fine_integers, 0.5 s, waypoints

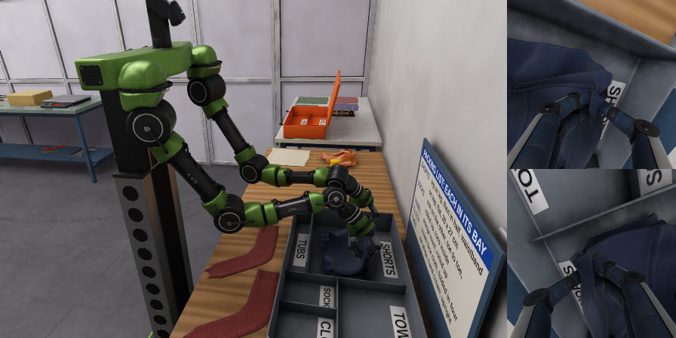R 714 -87 93, 22 0 -98, -95 24 -21, 5, tips 0 -16 144, 12 5 145, -12 6 145. L 727 89 93, 21 -2 -98, 96 19 21, 3, tips 0 16 143, 12 -6 146, -12 -4 146. Base. Camera 575 -1030 849, -22 88 -42, 97 22 -5
71412,-8703,9328,-18290,23287,-1943,454,0,-1612,14371,1152,534,14535,-1151,569,14523,72650,8885,9311,18797,22851,1844,333,0,1550,14338,1152,-578,14585,-1151,-407,14590,0,0,0

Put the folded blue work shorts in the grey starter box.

73175,-8645,7822,-18105,23170,-2398,55,0,567,13338,1151,-1142,13648,-1152,-1148,13661,74483,8919,7733,18659,22694,2330,0,0,-559,13337,1152,1160,13670,-1151,1475,13582,6,-6,-2
